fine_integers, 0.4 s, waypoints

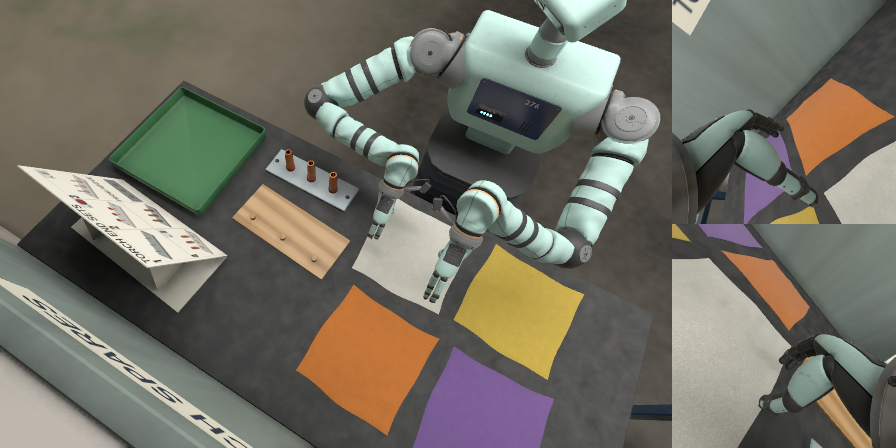R 409 -168 52, 0 0 -100, 100 -2 0, 50, tips 13 8 104, 18 70 105, 3 70 105. L 532 7 197, 8 2 -100, -100 -5 -8, 81, tips 13 10 103, 18 -89 104, 3 -89 105. Base. Camera 874 -79 1028, -38 -19 -91, -47 88 2
40940,-16795,5198,-22465,-21917,29,4963,1314,802,10441,1751,7015,10543,332,7036,10513,53241,664,19725,-22225,21218,-735,8060,1274,1030,10332,1782,-8900,10427,347,-8949,10526,0,0,0

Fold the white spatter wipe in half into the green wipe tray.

40889,-16704,5256,-22476,-21922,34,4981,1316,779,10439,1749,7010,10542,334,7055,10516,42605,4341,5851,-21942,22352,-118,8060,1274,1030,10332,1782,-8900,10427,347,-8949,10526,0,1,0
